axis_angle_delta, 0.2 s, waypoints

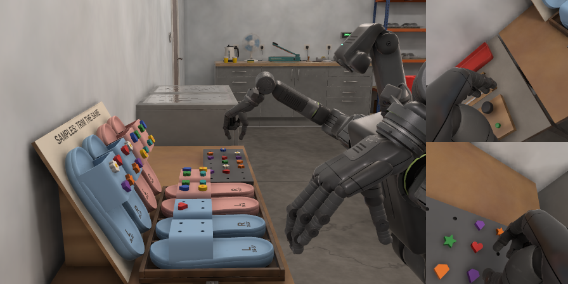R 420 -582 88, -1 1 -100, 95 -31 -1, 15, tips 15 26 124, 15 68 125, 7 44 74, -10 40 66, -21 40 59. L 358 418 186, 0 0 -100, -100 0 0, 96, tips 15 12 123, 21 -106 124, 4 -106 125, -13 -107 122, -28 -104 102. Base. Camera 530 908 432, -2 -97 -24, -100 2 0

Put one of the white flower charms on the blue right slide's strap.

right position: -1.0 -4.3 -3.1; rotation: -0.27 -0.15 0.95 1.8; gripper: 1.6; thumb: 0.0 0.1 0.0; index: 0.0 0.0 0.0; middle: 0.0 0.0 0.0; ring: 0.0 0.0 0.0; little: -0.1 0.0 -0.1
left position: 0.0 0.0 0.0
base: 0.0 0.0 0.0
